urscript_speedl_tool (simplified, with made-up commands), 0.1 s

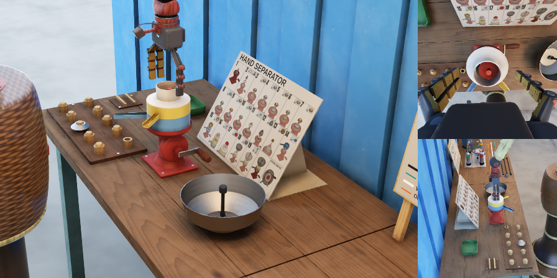R -106 727 1776, 0 100 0, 48 0 -88, 132. Camera 956, 0 45 89, 100 -1 0

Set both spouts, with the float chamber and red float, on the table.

speedl(in_tool([-0.004, -0.001, 0.152, 0.00, 0.00, 0.00]), a=5)
rq_move(0)
